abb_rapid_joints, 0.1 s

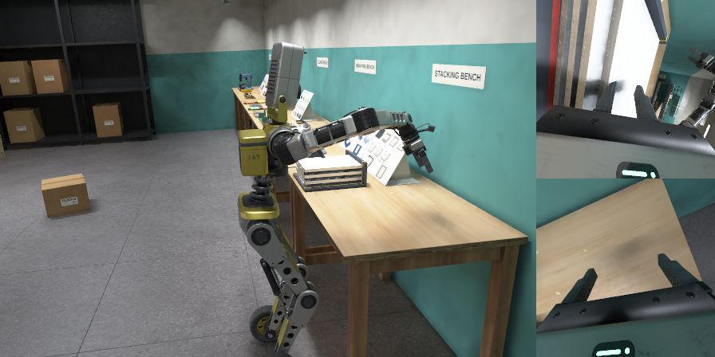R joints 116 26 -118 79 -90 69 -120, 609 -176 221, 44 -14 -89, -16 -98 8, 107. L joints -18 59 38 84 116 -97 -3, 344 458 130, 35 -77 -54, 2 -57 82, 32. Torso joints 403. Base. Camera -162 -1706 700, 9 95 -30, 99 -10 -4
T_ROB_R: MoveAbsJ [115.5,25.7,-117.7,78.6,-90.4,68.8,-120.0], vmax, fine, tool0;
T_ROB_R: g_MoveTo 107.1;
T_ROB_L: MoveAbsJ [-18.0,58.5,38.3,84.0,115.8,-96.7,-2.6], vmax, fine, tool0;
T_ROB_L: g_MoveTo 32.3;
Set_torso [402.5];
Set_base [0.0,0.0,0.0];

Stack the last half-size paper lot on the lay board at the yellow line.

T_ROB_L: MoveAbsJ [-15.4,61.6,37.0,76.8,116.4,-99.5,-6.3], vmax, fine, tool0;
T_ROB_L: g_MoveTo 32.1;
Set_base [-0.1,0.0,0.0];
